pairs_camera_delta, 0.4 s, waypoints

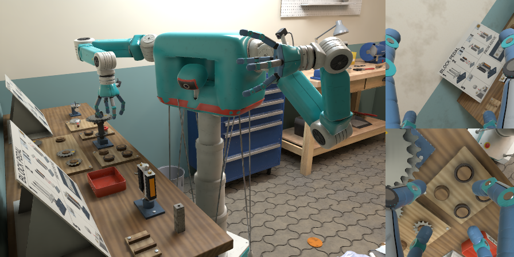R -336 -61 1284, 1 94 34, 50 29 -82, 69, tips 0 -42 124, 41 0 124, 0 40 123, -40 0 123. L 128 -157 761, -100 10 1, -2 -29 96, 126, tips 0 73 123, 73 0 123, 0 -73 123, -73 0 123. Base. Camera 1397, -2 -94 -34

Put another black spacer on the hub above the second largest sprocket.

R: position x=+33 y=+89 z=+26 rotation rx=-0.5 ry=-0.3 rz=-0.7 grip=-15 thumb thumb_x=+0 thumb_y=+8 thumb_z=-2 index index_x=-11 index_y=+0 index_z=-2 middle middle_x=+0 middle_y=-11 middle_z=-2 ring ring_x=+10 ring_y=+0 ring_z=-2 | L: position x=+0 y=-1 z=+1 rotation rx=-0.1 ry=+0.0 rz=+0.1 | base forward=+0 left=+0 turn_left=+0.0
